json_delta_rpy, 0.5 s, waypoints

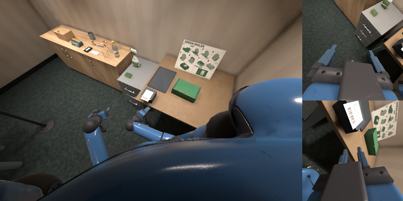R 432 -94 99, 55 -66 -51, 20 -49 85, 30. L 479 235 193, 71 0 -70, 0 -100 0, 94. Base. Camera 92 -21 869, 47 -15 -87, -30 -95 0

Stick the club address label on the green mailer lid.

{"right": {"position": {"x": 71.9, "y": 35.1, "z": -3.8}, "rotation": {"roll": -19.6, "pitch": -4.9, "yaw": 9.2}}, "left": {"position": {"x": 0.8, "y": 0.6, "z": -0.7}, "rotation": {"roll": -0.1, "pitch": 0.0, "yaw": 0.0}}}
